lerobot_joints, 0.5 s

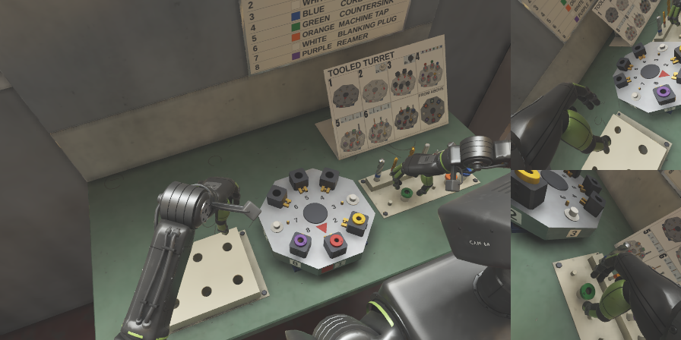R joints 66 73 -78 130 -118 52 -154, 393 -208 62, 0 0 -100, 80 60 0, 44, tips 15 17 124, 24 76 125, 6 76 125, -10 40 66, -22 39 59. L joints 119 85 -89 121 103 -77 8, 380 312 276, 0 0 -100, -86 51 0, 58, tips 15 -10 125, 24 -83 126, 6 -83 125, -10 -40 66, -21 -40 59. Torso joints 466. Base. Camera -42 339 929, 61 -15 -78, -34 -93 -10
{"right_j1.pos": 65.6, "right_j2.pos": 73.2, "right_j3.pos": -77.7, "right_j4.pos": 130.5, "right_j5.pos": -117.5, "right_j6.pos": 51.7, "right_j7.pos": -154.4, "right_grip.pos": 46, "right_thumb_x.pos": 15.2, "right_thumb_y.pos": 17.3, "right_thumb_z.pos": 124.5, "right_index_x.pos": 23.6, "right_index_y.pos": 76.4, "right_index_z.pos": 125.2, "right_middle_x.pos": 6.2, "right_middle_y.pos": 76.4, "right_middle_z.pos": 125.0, "right_ring_x.pos": -9.9, "right_ring_y.pos": 40.3, "right_ring_z.pos": 65.7, "right_little_x.pos": -21.7, "right_little_y.pos": 39.1, "right_little_z.pos": 59.2, "left_j1.pos": 118.7, "left_j2.pos": 85.1, "left_j3.pos": -88.7, "left_j4.pos": 120.9, "left_j5.pos": 103.1, "left_j6.pos": -77.3, "left_j7.pos": 8.4, "left_grip.pos": 61, "left_thumb_x.pos": 15.1, "left_thumb_y.pos": -10.2, "left_thumb_z.pos": 124.6, "left_index_x.pos": 23.7, "left_index_y.pos": -83.3, "left_index_z.pos": 125.5, "left_middle_x.pos": 6.3, "left_middle_y.pos": -83.5, "left_middle_z.pos": 125.5, "left_ring_x.pos": -9.8, "left_ring_y.pos": -40.1, "left_ring_z.pos": 65.7, "left_little_x.pos": -21.0, "left_little_y.pos": -39.6, "left_little_z.pos": 59.0, "t1.pos": 465.8, "forward.pos": 0.0, "left.pos": 0.0, "turn_left.pos": 0.0}

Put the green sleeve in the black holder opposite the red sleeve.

{"right_j1.pos": 63.4, "right_j2.pos": 72.8, "right_j3.pos": -78.8, "right_j4.pos": 129.7, "right_j5.pos": -120.7, "right_j6.pos": 49.7, "right_j7.pos": -153.8, "right_grip.pos": 46, "right_thumb_x.pos": 15.3, "right_thumb_y.pos": 17.4, "right_thumb_z.pos": 124.5, "right_index_x.pos": 23.6, "right_index_y.pos": 76.8, "right_index_z.pos": 125.2, "right_middle_x.pos": 6.2, "right_middle_y.pos": 76.2, "right_middle_z.pos": 125.0, "right_ring_x.pos": -9.9, "right_ring_y.pos": 40.4, "right_ring_z.pos": 65.4, "right_little_x.pos": -21.5, "right_little_y.pos": 39.1, "right_little_z.pos": 59.2, "left_j1.pos": 118.7, "left_j2.pos": 85.1, "left_j3.pos": -88.7, "left_j4.pos": 120.9, "left_j5.pos": 103.1, "left_j6.pos": -77.3, "left_j7.pos": 8.4, "left_grip.pos": 61, "left_thumb_x.pos": 15.1, "left_thumb_y.pos": -10.4, "left_thumb_z.pos": 124.6, "left_index_x.pos": 23.7, "left_index_y.pos": -84.1, "left_index_z.pos": 125.5, "left_middle_x.pos": 6.3, "left_middle_y.pos": -84.3, "left_middle_z.pos": 125.5, "left_ring_x.pos": -9.9, "left_ring_y.pos": -40.1, "left_ring_z.pos": 65.5, "left_little_x.pos": -21.5, "left_little_y.pos": -39.5, "left_little_z.pos": 58.4, "t1.pos": 465.8, "forward.pos": 0.0, "left.pos": 0.0, "turn_left.pos": 0.0}
